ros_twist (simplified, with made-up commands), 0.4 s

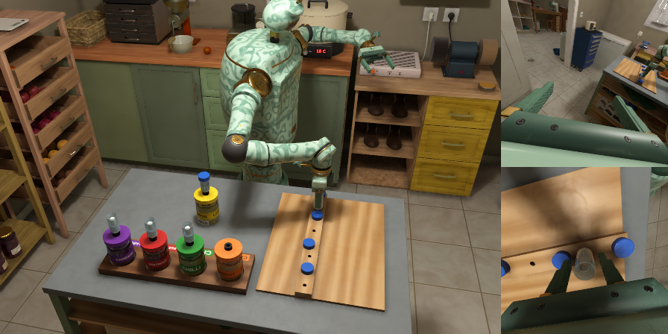R 379 -389 70, 0 0 -100, -19 98 0, 52. L 433 375 266, 61 -72 -34, -76 -65 1, 110. Base. Camera 689 -1646 1125, -34 74 -58, 92 39 -3

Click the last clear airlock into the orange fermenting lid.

right_twist: {linear: {x: 0.001, y: 0.000, z: -0.006}, angular: {x: 0.00, y: 0.00, z: 0.00}}
right_gripper: {position: 0.052}
left_twist: {linear: {x: 0.000, y: 0.000, z: 0.000}, angular: {x: 0.00, y: 0.00, z: 0.00}}
left_gripper: {position: 0.110}
cmd_vel: {linear: {x: 0.000, y: 0.000}, angular: {z: 0.000}}
